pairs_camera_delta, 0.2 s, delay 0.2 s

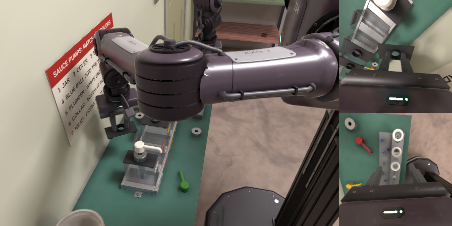R 141 -180 1092, 1 65 76, 100 5 -6, 69. L -148 36 811, -8 66 75, -92 23 -30, 26. Base. Camera 1434, 0 -77 -63

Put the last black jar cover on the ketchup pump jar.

R: position x=+0 y=+0 z=+0 | L: position x=+56 y=+3 z=-4 rotation rx=-0.4 ry=+19.7 rz=+16.1 grip=-25 | base forward=+0 left=+0 turn_left=+0.0
